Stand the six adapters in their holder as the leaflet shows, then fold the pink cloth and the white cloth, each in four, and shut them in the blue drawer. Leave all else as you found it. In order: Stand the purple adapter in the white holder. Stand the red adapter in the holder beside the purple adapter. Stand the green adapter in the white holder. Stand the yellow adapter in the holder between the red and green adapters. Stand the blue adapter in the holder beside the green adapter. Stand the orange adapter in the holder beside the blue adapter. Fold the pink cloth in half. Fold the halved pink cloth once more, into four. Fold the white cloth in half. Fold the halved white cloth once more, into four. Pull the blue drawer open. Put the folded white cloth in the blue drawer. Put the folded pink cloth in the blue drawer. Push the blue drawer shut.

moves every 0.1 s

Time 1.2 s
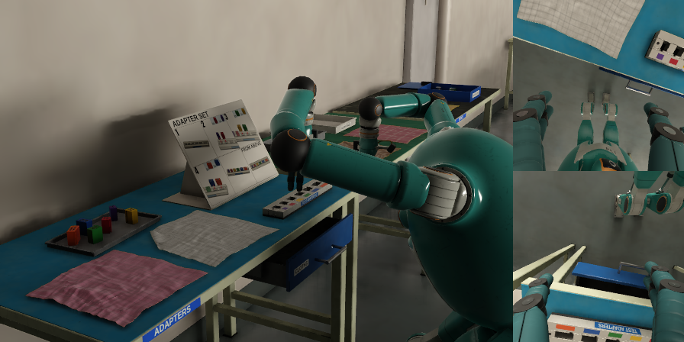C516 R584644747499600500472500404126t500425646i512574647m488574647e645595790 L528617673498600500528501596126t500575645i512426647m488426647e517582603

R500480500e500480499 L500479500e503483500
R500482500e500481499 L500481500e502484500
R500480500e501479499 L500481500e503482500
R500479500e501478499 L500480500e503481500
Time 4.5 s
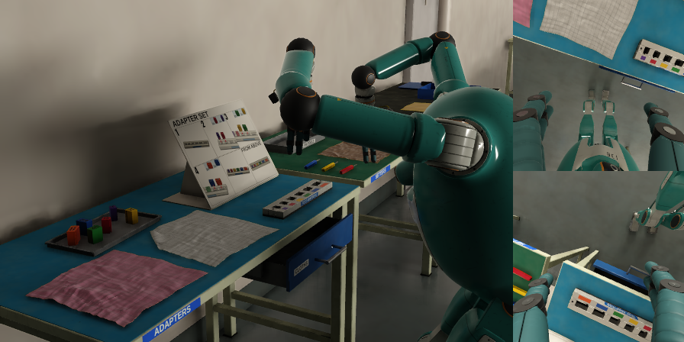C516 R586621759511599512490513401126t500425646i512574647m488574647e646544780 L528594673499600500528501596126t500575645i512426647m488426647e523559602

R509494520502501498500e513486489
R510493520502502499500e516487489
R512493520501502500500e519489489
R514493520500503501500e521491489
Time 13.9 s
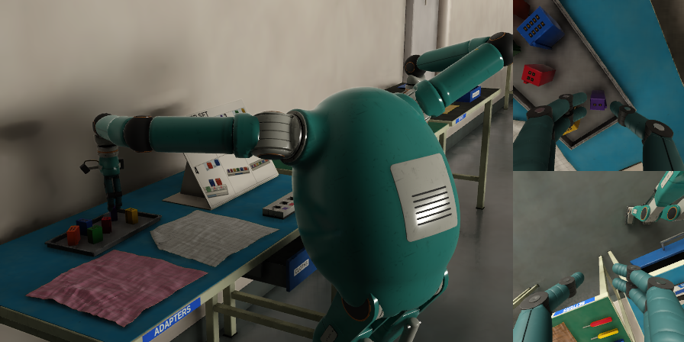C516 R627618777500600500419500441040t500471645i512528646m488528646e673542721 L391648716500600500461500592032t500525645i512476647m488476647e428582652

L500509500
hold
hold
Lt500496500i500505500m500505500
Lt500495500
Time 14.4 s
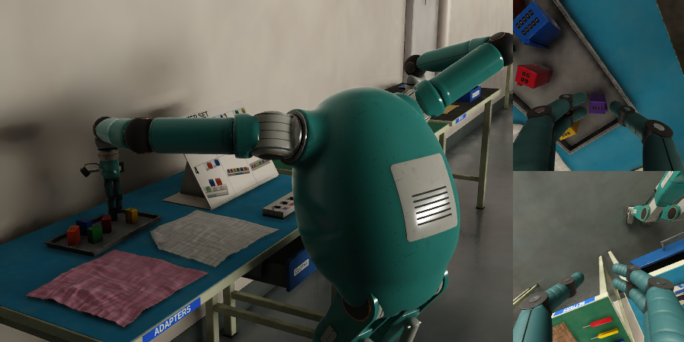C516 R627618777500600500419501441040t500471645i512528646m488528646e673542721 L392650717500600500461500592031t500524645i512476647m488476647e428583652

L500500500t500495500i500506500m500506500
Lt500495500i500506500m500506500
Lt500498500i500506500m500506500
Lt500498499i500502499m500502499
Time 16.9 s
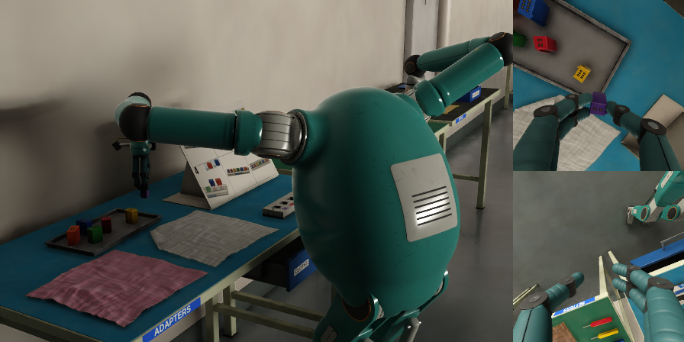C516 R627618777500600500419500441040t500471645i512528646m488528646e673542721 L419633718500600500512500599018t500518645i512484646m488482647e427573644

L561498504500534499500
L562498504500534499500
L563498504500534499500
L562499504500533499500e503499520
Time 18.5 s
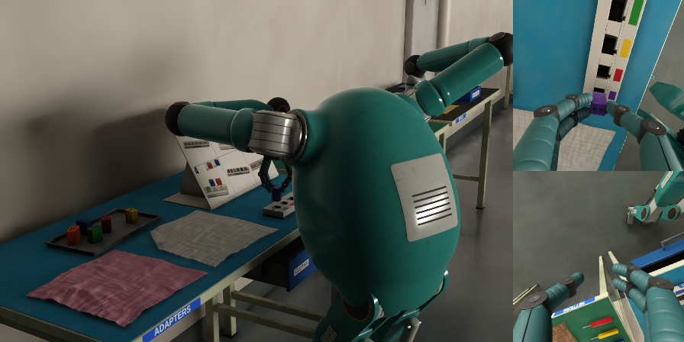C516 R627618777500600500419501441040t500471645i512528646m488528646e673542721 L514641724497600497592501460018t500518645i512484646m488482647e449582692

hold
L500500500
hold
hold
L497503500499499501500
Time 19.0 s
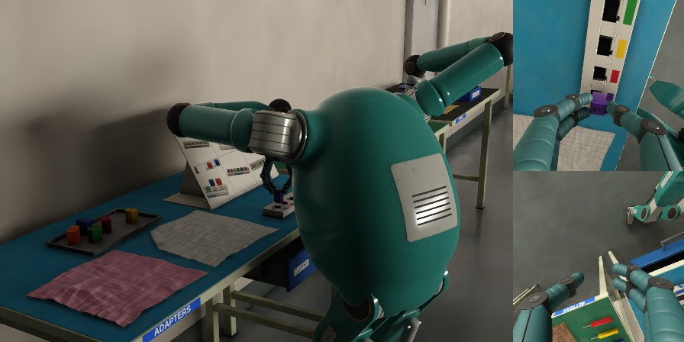C516 R627618777500600500419500441040t500471645i512528646m488528646e673542721 L515642725498600497591501459018t500518645i512484646m488482647e449582692

L495505499
L496504499
L498501500
hold
hold
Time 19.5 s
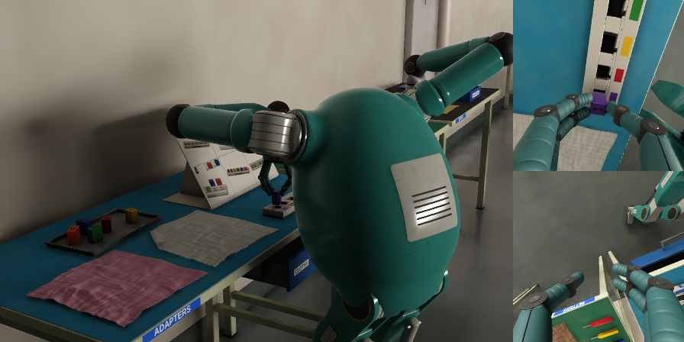C516 R627618777500600500419501441040t500471645i512528646m488528646e673542721 L513644724497600496591501459018t500518645i512484646m488482647e449583692

hold
L500502500500499501500
L500505500
L500505500
L500504500
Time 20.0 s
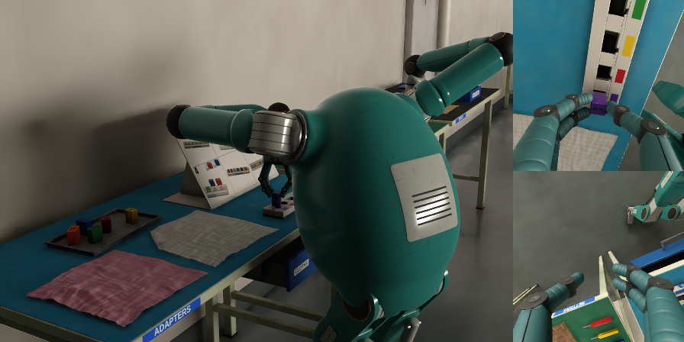C516 R627618777500600500419501441040t500471645i512528646m488528646e673542721 L513645724496600496592502460018t500518645i512484646m488482647e449584692

L500504500
L500505500
L500507500
L500508500
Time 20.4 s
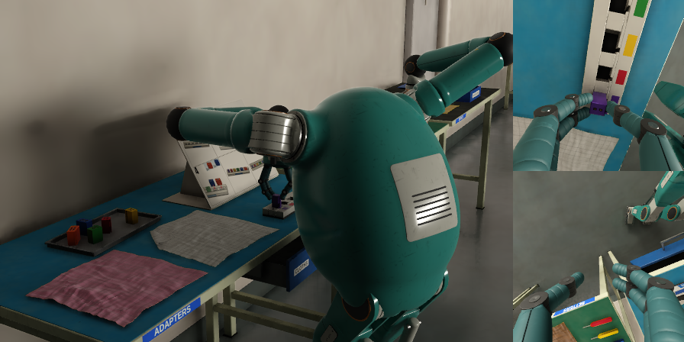C516 R627618777500600500419501441040t500471645i512528646m488528646e673542721 L513647724496600496592502460018t500518645i512484646m488482647e449585692

L500508500
L500507500
L500505500
hold
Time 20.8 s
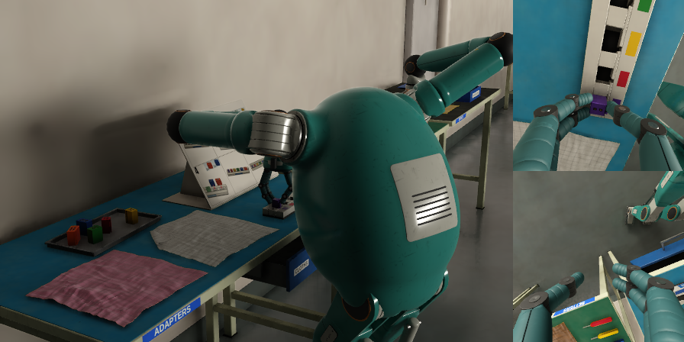C516 R627618777500600500419501441040t500471645i512528646m488528646e673542721 L513650724496600496592502460018t500518645i512484646m488482647e449587692

hold
Lt500494498i500502500m500508498
Lt500498499i500501500m500503499
Lt500501500i500499500m500499500
Lt500502500i500498500m500498500
Lt500503500i500496500m500497500
Lt500504500i500495500m500496500
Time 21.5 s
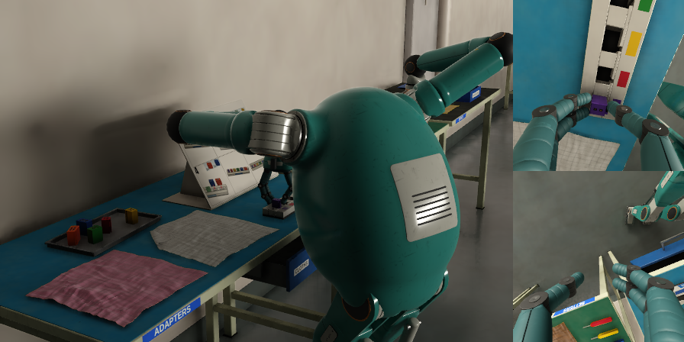C516 R627618777500600500419501441040t500471645i512528646m488528646e673542721 L513650724496600496592502460024t500521645i512481646m488479647e449587692

Lt500507500i500493500m500494500
Li500494500
hold
hold
Li500499500
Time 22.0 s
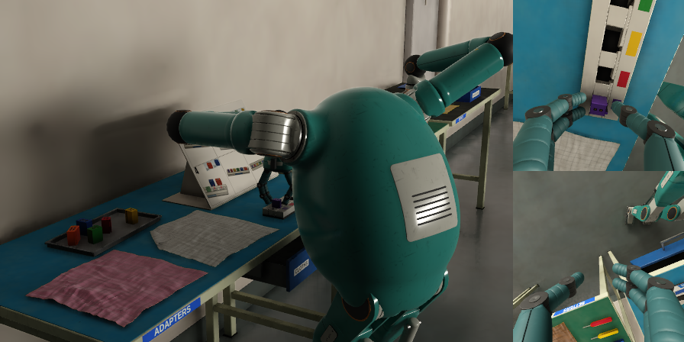C516 R627618777500600500419501441040t500471645i512528646m488528646e673542721 L513650724496600496592502460036t500527645i512474646m488474647e449587692

Li500499500
L500498500
L500491500
L499482500t500497500i500503500m500503500
L491475498t500497499m500503499
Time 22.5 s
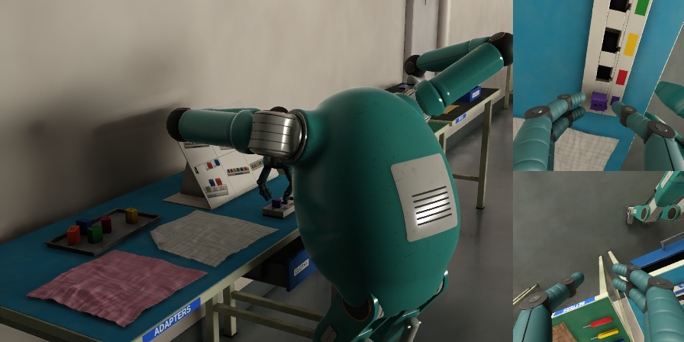C516 R627618777500600500419500441040t500471645i512528646m488528646e673542721 L513646724496600496592502460036t500527645i512474646m488474647e449585692

L480473494501499501500t500497500m500503500
L464478490501496501500t500498500m500503500
L450484487501495502500m500501500
L443491485501495502500
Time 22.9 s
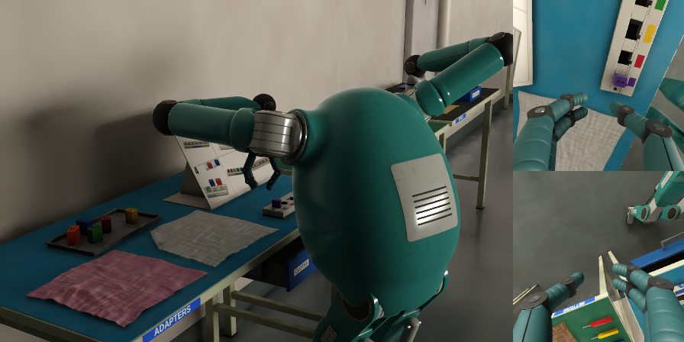C516 R627618777500600500419500441040t500471645i512528646m488528646e673542721 L499637721495600498593504464030t500524645i512477646m488477647e440578680

L441496484501494502500e473489447
L441499484501494502500
L441499484501494503500t500501500
L441499484501494503500
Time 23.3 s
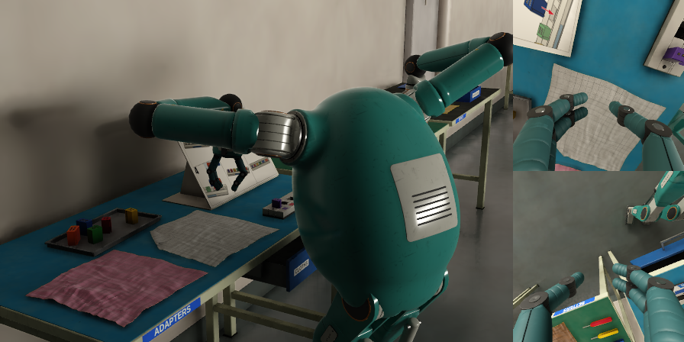C516 R627618777500600500419500441040t500471645i512528646m488528646e673542720 L473636714492600499596507473030t500524645i512477646m488477647e430574657

L440500484501494503500
L441500484501495503500
L441500484501495503500
L441500484501494503500e501489465
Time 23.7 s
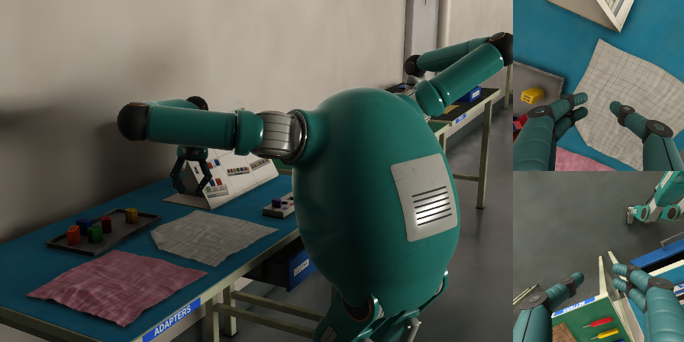C516 R627618777500600500419500441040t500471645i512528646m488528646e673542720 L447635707489599500598511481030t500525645i512477646m488477647e427572637

L441501484501494503500
L441500484501494503500
L441501484501494503500
L442502484501495503500
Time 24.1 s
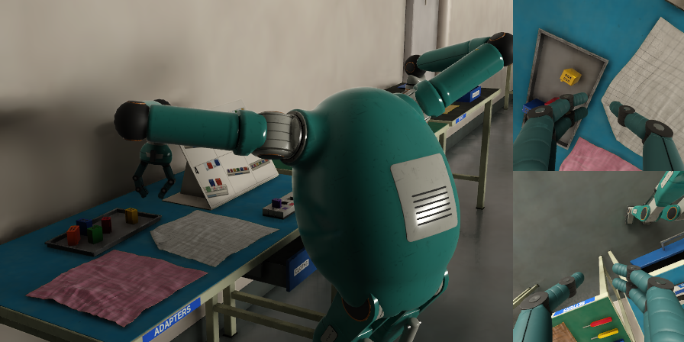C516 R627618777500600500419500441040t500471645i512528646m488528646e673542720 L421636700485599500598515490030t500525645i512477646m488477647e428569626

L442504484501495503500
L447508485501495503500
L453511486500495503500
L466511490500496502500
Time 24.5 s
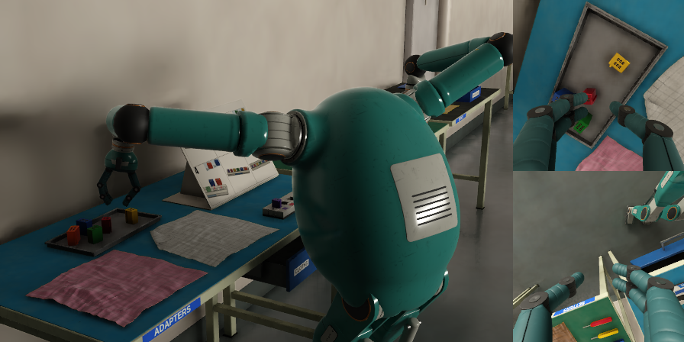C516 R627618777500600500419500441040t500471645i512528646m488528646e673542720 L398639694482598500598518498030t500525645i512477646m488477647e429570623

L478508495
L489505497
hold
hold
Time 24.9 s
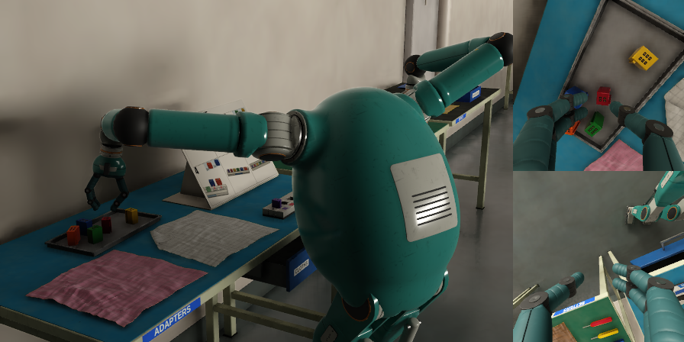C516 R627618777500600500419501441040t500471645i512528646m488528646e673542721 L392641692481598500598519499030t500525645i512477646m488477647e428571623

hold
hold
L501506500500499500500
L503512500
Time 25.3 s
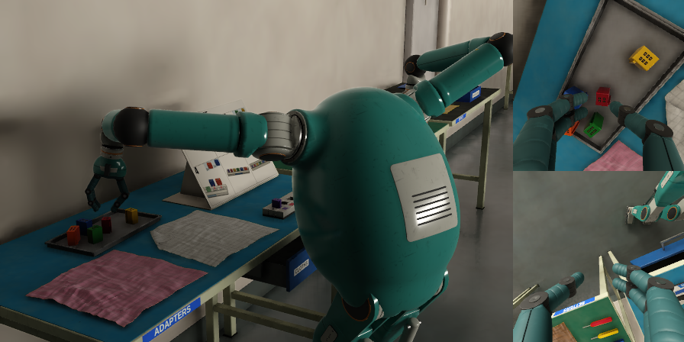C516 R627618777500600500419501441040t500471645i512528646m488528646e673542721 L392643692481598500598519500030t500525645i512477646m488477647e428572623

L503515500
L502513500
L501511500
L500510500
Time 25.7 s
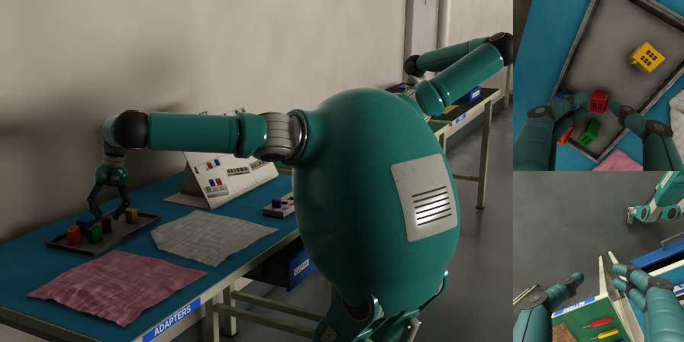C516 R627618777500600500419500441040t500471645i512528646m488528646e673542721 L393648692481598500598519500030t500525645i512477646m488477647e428574624

L500509499
L500508499
hold
hold
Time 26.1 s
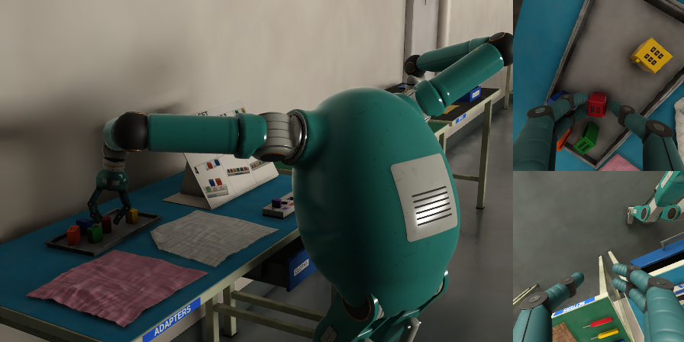C516 R627618777500600500419501441040t500471645i512528646m488528646e673542721 L393651692481598500598519500030t500525645i512477646m488477647e428575624

Lt500497500i500504500m500504500
Lt500496500i500505500m500505500
Lt500496500m500505500
Lt500496500i500505500m500505500
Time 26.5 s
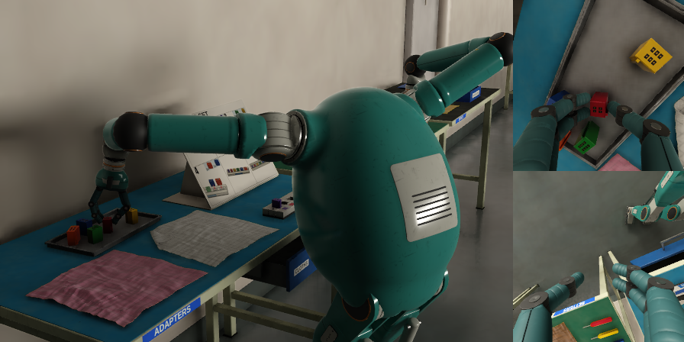C516 R627618777500600500419501441040t500471645i512528646m488528646e673542721 L393651692481598500598519500022t500521645i512481646m488482647e428575624

Lt500496500i500505500m500505500
Lt500501500i500505500m500501500
Lt500499499i500501499m500502499
L500501500t500495498i500502498m500504498
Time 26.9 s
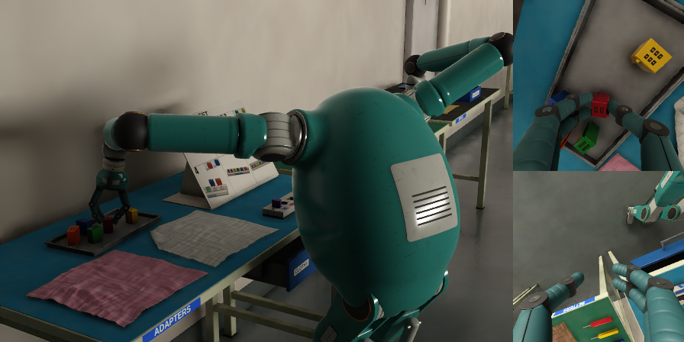C516 R627618777500600500419501441040t500471645i512528646m488528646e673542721 L393651692481598500598519500020t500521645i512484646m488483647e428575624

Lt500491497i500504498m500506498
Lt500490497
L500499500i500505499m500506498
L500493500t500492498
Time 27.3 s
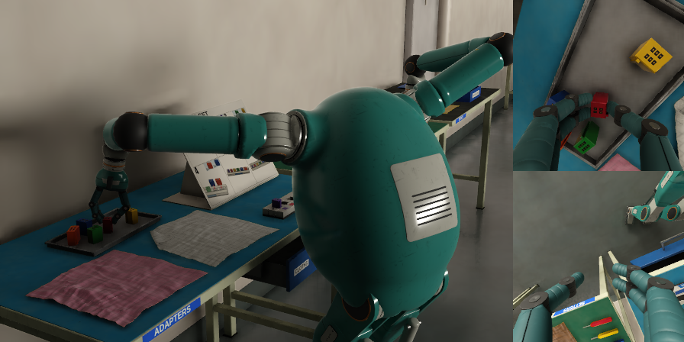C516 R627618777500600500419501441040t500471645i512528646m488528646e673542721 L393651692481598500598519500018t500519645i512484646m488484646e428575624

L500485501e501492499
L500476501e502488497
L500471500
L500475500500500500500
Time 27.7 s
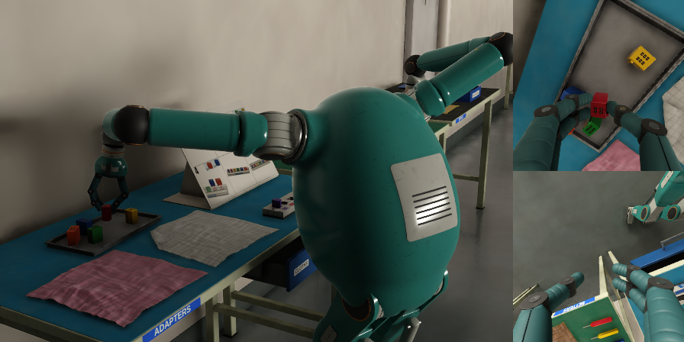C516 R627618777500600500419501441040t500471645i512528646m488528646e673542721 L393640692481598500598519500018t500519645i512484646m488484646e429571623

L500482500
L500491500
hold
hold
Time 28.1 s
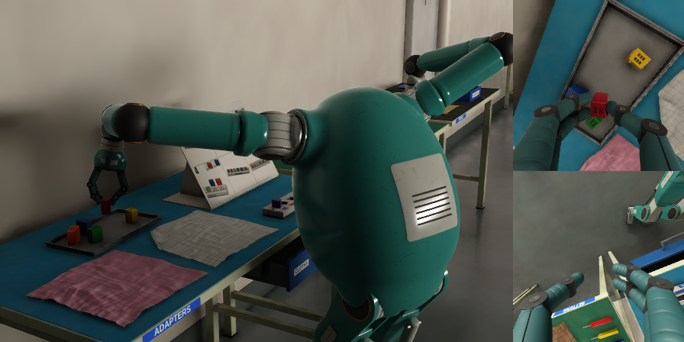C516 R627618777500600500419500441040t500471645i512528646m488528646e673542721 L393637692481598500598519500018t500519645i512484646m488484646e429569622

L509500503500501500500
L519499507500502500500
L532499511500504500500
L544499515500506499500
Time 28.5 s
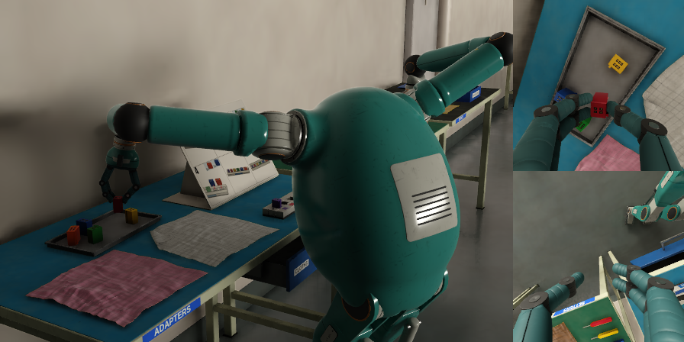C516 R627618777500600500419501441040t500471645i512528646m488528646e673542721 L403636695481598501598519496018t500519645i512484646m488484646e429569622

L552500518500507499500
L555500519500507499500
L557500519500507499500e497502516
L557500520500507499500e497502521
